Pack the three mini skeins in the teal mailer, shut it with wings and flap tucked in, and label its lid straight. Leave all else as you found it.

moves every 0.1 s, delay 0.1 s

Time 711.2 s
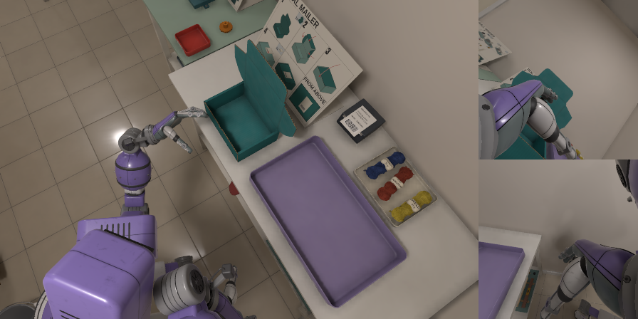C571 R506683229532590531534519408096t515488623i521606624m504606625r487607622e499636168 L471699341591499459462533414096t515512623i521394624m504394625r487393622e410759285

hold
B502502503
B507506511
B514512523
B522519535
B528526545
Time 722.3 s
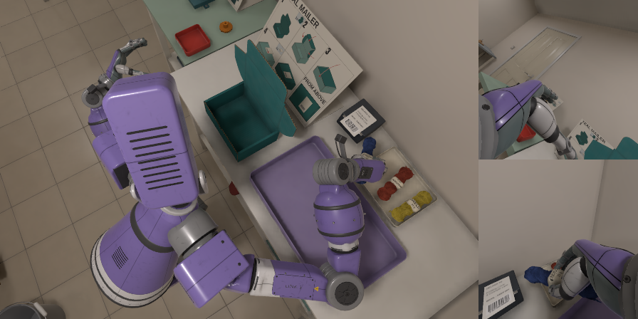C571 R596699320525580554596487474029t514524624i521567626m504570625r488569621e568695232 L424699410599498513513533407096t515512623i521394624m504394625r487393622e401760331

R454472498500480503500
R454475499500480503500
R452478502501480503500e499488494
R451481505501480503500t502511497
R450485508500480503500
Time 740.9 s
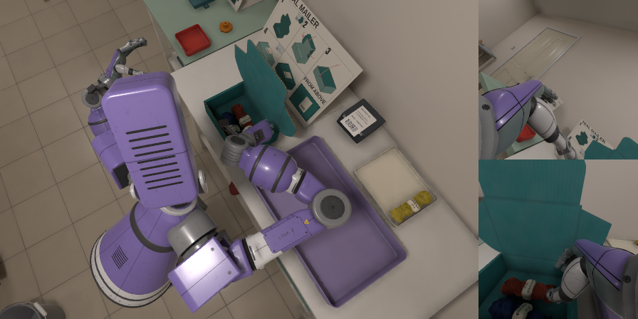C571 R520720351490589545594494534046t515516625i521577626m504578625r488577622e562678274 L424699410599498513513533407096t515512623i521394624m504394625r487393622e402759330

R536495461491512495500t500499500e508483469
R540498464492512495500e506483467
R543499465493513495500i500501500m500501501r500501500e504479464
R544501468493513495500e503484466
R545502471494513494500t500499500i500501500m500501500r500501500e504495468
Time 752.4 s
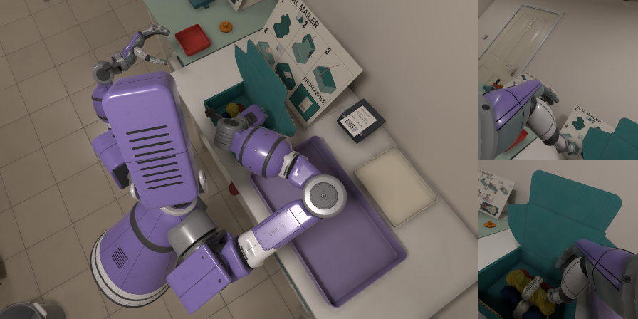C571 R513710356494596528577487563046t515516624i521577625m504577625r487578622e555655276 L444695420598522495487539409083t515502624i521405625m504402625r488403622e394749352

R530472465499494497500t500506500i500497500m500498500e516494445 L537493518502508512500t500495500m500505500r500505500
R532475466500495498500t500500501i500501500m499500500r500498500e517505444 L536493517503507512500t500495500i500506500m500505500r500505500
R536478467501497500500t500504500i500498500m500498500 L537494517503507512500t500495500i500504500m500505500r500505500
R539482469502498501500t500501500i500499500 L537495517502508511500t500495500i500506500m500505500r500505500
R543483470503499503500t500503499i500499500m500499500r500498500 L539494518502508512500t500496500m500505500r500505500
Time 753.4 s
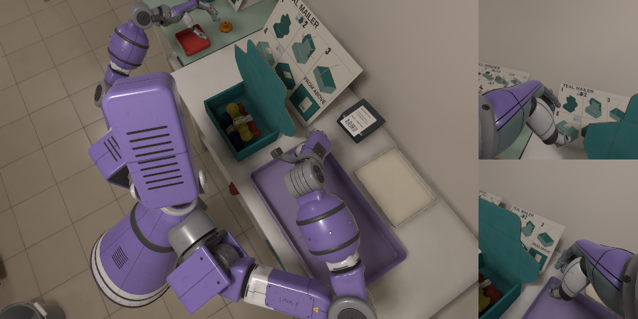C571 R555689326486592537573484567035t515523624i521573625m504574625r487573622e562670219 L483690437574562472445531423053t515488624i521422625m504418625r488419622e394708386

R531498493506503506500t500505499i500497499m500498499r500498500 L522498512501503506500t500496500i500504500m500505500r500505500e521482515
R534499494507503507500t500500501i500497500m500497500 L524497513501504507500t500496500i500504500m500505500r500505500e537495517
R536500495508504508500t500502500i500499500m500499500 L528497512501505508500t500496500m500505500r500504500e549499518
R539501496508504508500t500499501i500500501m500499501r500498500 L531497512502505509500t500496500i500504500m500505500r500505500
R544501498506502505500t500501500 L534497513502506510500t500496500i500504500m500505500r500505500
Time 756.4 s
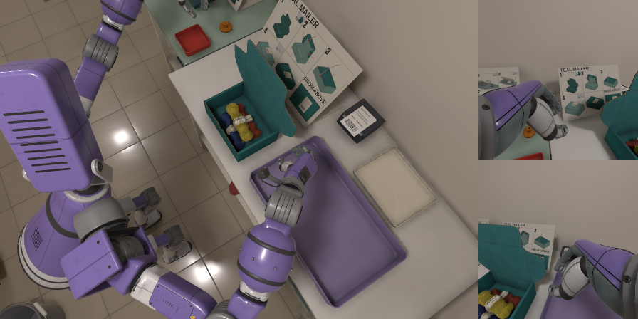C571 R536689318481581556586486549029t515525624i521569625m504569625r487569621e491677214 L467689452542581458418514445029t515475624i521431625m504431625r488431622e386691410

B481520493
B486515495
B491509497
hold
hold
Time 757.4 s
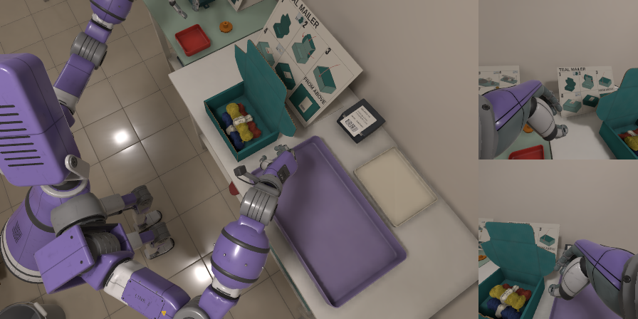C571 R529688321482581556587486548029t515525624i521569625m504569625r487569621e483676220 L464689450544576452417515447029t515475624i521431625m504431625r488431622e382694411

R525495522 L538499472494502495500
R525495524 L538497471496501497500
R525496525 L539497471500500500500
R525497525e507494534 L539496471503499502500
R523500524 L539495471506498505500
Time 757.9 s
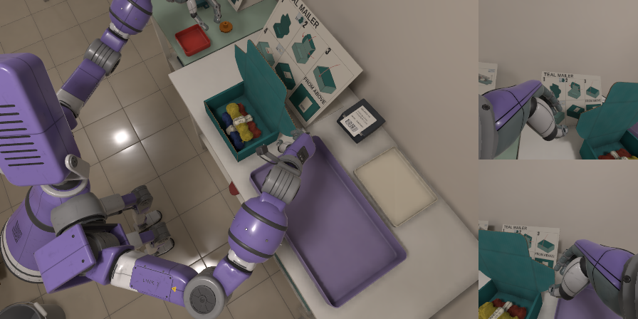C571 R542686333481581556587487548029t515525624i521569625m504569625r487569621e489674238 L485688435547570447416516447029t515475624i521431625m504431625r488431622e393696407

R519502522 L536496472508497507500
R512506518 L530499476508498507500
R506507513 L522502483506498505500
R502505507 L511503492503499502500
L503501497
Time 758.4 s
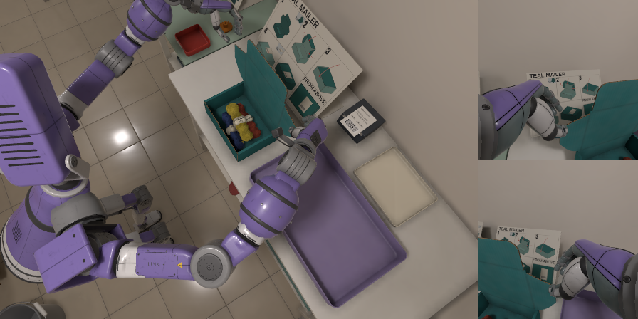C571 R549688342482581556587487548029t515525624i521569625m504569625r487569621e490674249 L500688423541580457417514446029t515475624i521431625m504431625r488431622e403692403

L499500500501500500500
hold
L500500500
R500501501t500502500i500497500m500497500r500497500 L501501500499500501500t500498500i500501500m500502500r500503500
R498506504498500504500t500505499i500497499m500498499 L503507496497500504500t500496500m500501500
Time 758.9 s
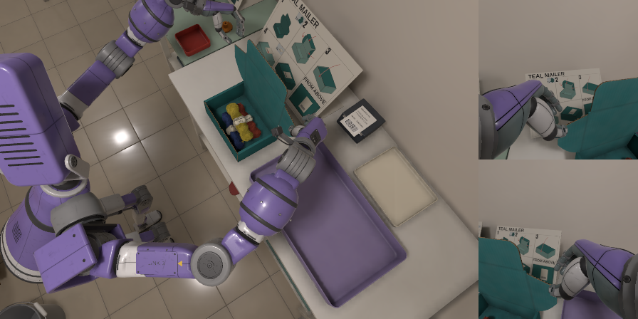C571 R549688343482581556587486548029t515525624i521569625m504569625r487569621e490674249 L501688423541581458417514446029t515475624i521431625m504431625r488431622e404692402

R495513508495500508500t501514497i500492498m500496499r500494500 L505513492495500508500t501486497i500506499m500503499r500504500
R495517511495500509500t500503500i500496500m500496500r500496500 L507517491495500509500t500497500i500503500m500504500r500504500
R495517511496500507500t500500501r500495500 L507516492497500507500t500498501i500503501r500505500
R496514509t499498502i500499501m500496501r500495500 L506514492i500502501m500504501r500505500
R497510506t500502501i500496500m500495500r500495500 L504510493499500501500t500498500i500504500m500504500r500505500
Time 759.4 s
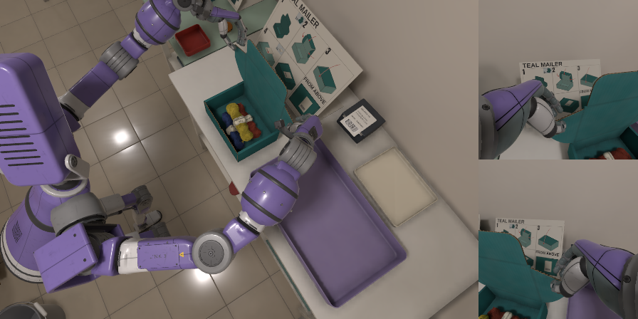C571 R546695347472582551588500548017t515531624i521563625m504563625r487562622e490675256 L503695419531582452416500446018t515468624i521435626m504436625r488438622e408691400

R497507504500501500500t500504500i500495500m500495500r500495500 L502507495499499500500t500496500i500506500m500505500r500505500
R497504502500503500500t500505500i500495500m500495500r500495500 L500504497500497500500t500496500i500505500m500505500r500505500
R496501500500507500500t500505500i500495500m500495500r500495500 L497502498500493500500t500496500i500505500m500505500r500505500e488507507
R494500498500512500500t500505500i500495500m500495500r500495500e498489485 L495500496500488500500t500496500i500506500m500505500r500505500
R492500496500516500500t500503500i500495500m500495500r501499500e498486484 L493500495500484500500t500496500i500506500m500505500r500502500
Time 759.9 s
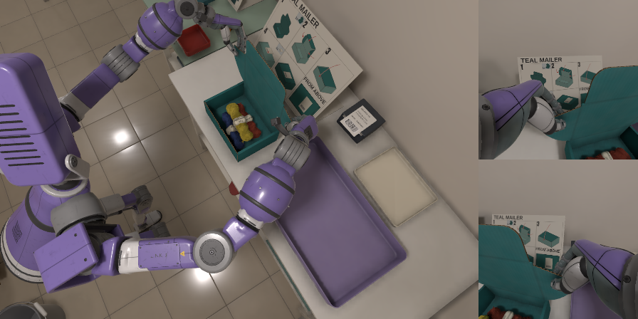C571 R544698349476582552591500541004t515536625i521556625m504555625r487554622e490674252 L503698417534582454420500440005t515464624i521443626m504443625r488445622e404695402

R491500497500518500500t500503499m500499500r501498499 L493500494500482500500t500501500i500506500m500505500r500500499
R492500498500519500500t502518493i500492496m500496497r501495498 L494501493500481500500t501490496i500506497m500502498r500503499
R491500499500520500500t504531485i499486492m501493495r501494497 L495501492500480500500t503475489i499512493m500505496r501505498
R490500499500520500500t506537480i499484490m501490494r501492496 L495501492500480500500t505464481i499517490m500508494r501507497
R490500500500519500500t506535481i498484491 L495500492499481500500m501509495r501508496
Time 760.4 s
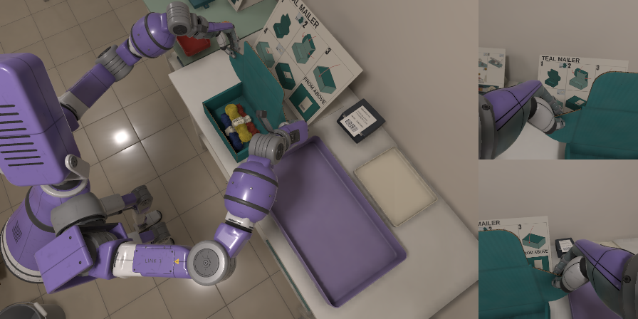C571 R541698347495582557600499509000t515539624i521551624m504553625r487555622e489668248 L501698414548582469446500416000t514461624i521449624m504446625r487444622e399699404

R491500501500519501500i499483492m501489495 L496500492499481500500
R491500501500520501500r501493497e497488513 L497500491500481500500t506467483i500518491r501507497
R489500503500519501500 L497500488500482500500
R487501505500517500500i499482491 L498501486499484500500i500519490
R485501507500516500500 L499501484499485501500
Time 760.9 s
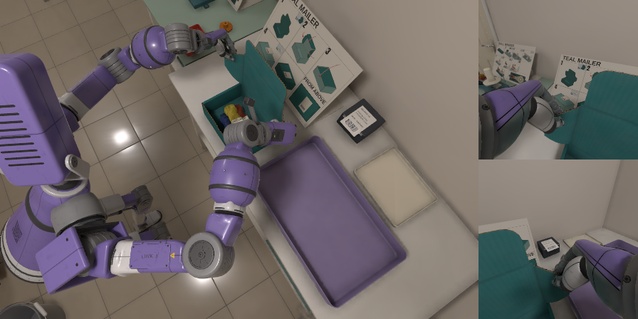C571 R536698347515582556597500475000t515540624i521552625m506553625r487554621e487663254 L498698410556582487477501403000t515459623i521448625m505447624r487446621e403700402

R486501509500514501500 L501501483500486501500
R487501511500510501500t505533482i500480489r501497499 L504501483500490500500
R488501512500507501500 L506501484499493500500t504470484i499523488r500502499
R490502512499505501500 L507501485499496501500
R492501513500504501500 L508502485500497501500
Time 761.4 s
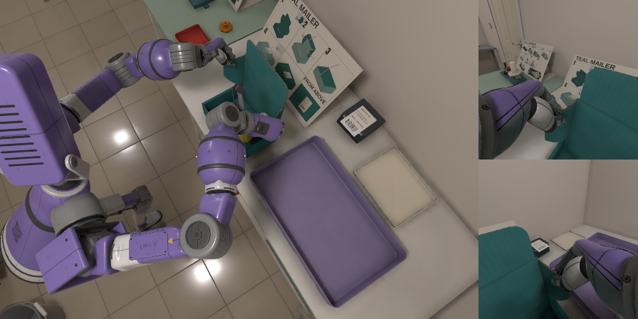C571 R530698351526582552589500455000t518541624i521554625m506551624r488549620e486661263 L499698403558581499498500400000t517459623i520445626m505448624r488451619e410699397

R493501513500502501500m499493496r500499500 L508502487500498501500
R493502511500501501500t500533482i498479490m499494496 L507502488499499501500t500470483i499523489m499505497r500501500
R487505505501500500500e498496503 L499505487499501499500
R481509499502498499500 L490509485501502498500
R477513496502497498500t498531483m501495497r500499500 L485514483501503498500t498470484m501504498e487513507
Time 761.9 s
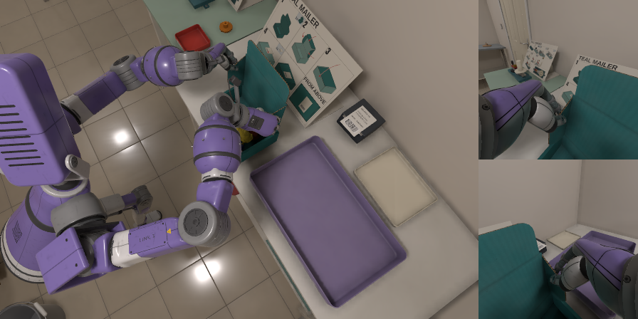C571 R527698352531581550586498449000t520542623i522557626m504550623r488548620e485660266 L499698399559581503504501400000t519458623i520443626m504450623r488451619e411701396

R476517495502497498500 L484518483501503498500
R477520495502496498500 L484521484501504498500
R478523495501494499500 L485524485501505498500t497471484m500504498r500501500
R481526496501492499500t497530484r500499500 L487527487500507499500
R483527497501491499500 L489529489501509499500
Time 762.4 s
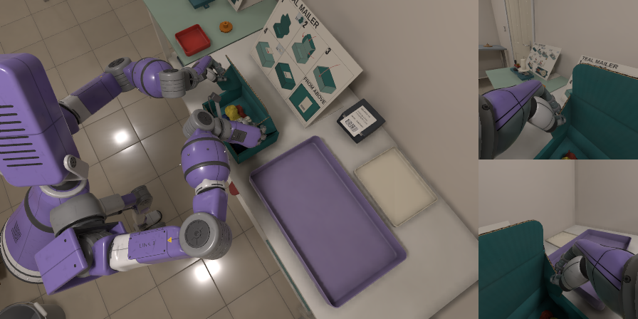C571 R517706346536576554587494451000t520542623i522559626m505550623r488547620e487663259 L489705393565576506502506400000t519458623i520442626m504449623r488452619e402709400

R485528497500490498500 L491530491501510499500t496472485i499526488
R487527497500490498500t495530484i497474488m500496498e503510490 L492528491501510499500e476514507
R489524497500490499500 L493526493501509499500
R492522498500490499500e504516488 L494524494501510500500t494472485m500502500r501501500
R495519498500491500500m500497499r500499500e504518487 L497521496501510501500
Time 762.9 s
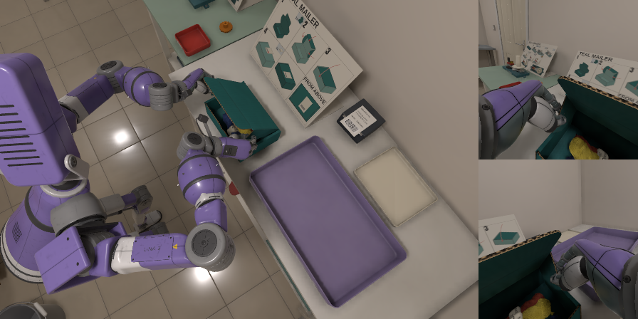C571 R511717343534573559591489461000t520542624i522560627m505549623r488546620e489670254 L482717390569572502492511401000t519459623i522441627m504450623r488452619e390717403

R498515498499492500500e503515487 L499517498500509501500
R500509498499493500500t494530483i497472487m500498499e501510489 L500511500
R501505499 L500507502499506502500t494470483m500501499
R501503501499496502500
R500502502 Lt493470484m500505497
